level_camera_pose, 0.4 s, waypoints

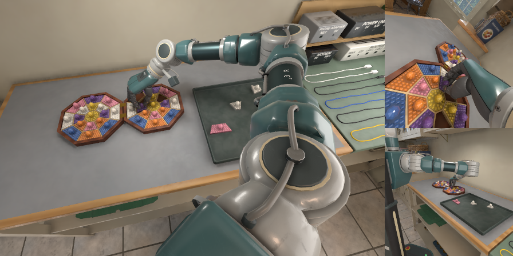R -197 505 432, -19 98 -6, -91 -20 -37, 7, tips 15 34 125, 24 57 126, 5 55 125, -10 43 56, -22 42 51. Base. Head -46 57. Camera 1343, 0 84 54, 100 0 0
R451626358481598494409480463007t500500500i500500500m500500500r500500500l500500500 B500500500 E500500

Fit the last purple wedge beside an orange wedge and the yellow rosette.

R450628358497600498407496462000t504518494i497486495m500494497
